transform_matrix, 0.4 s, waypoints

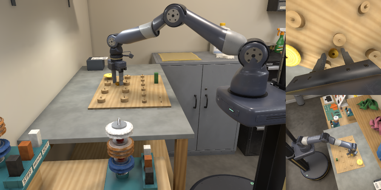R 615 -338 928, 0 -1 -100, -55 83 -1, 50. Base. Camera 653 862 1302, -14 -92 -36, -99 15 -2
matrix: -0.833 -0.553 0.000 0.615 -0.553 0.833 -0.006 -0.338 0.003 -0.005 -1.000 0.928; gripper: 0.050
base: 0.000 0.000 0.000

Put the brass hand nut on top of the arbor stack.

matrix: -0.833 -0.553 0.002 0.615 -0.553 0.833 -0.006 -0.338 0.002 -0.006 -1.000 0.923
